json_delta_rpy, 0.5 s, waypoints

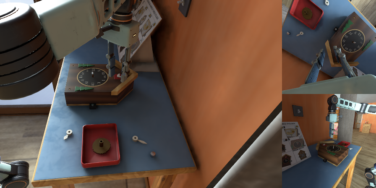R 572 143 149, 1 -1 -100, -67 74 -1, 37. Camera 426 -377 540, 32 68 -66, 94 -32 13

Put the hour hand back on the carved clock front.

{"arm": {"position": {"x": -161.0, "y": -91.9, "z": -11.1}, "rotation": {"roll": -0.2, "pitch": 0.5, "yaw": 5.1}, "grip": 0.23}}
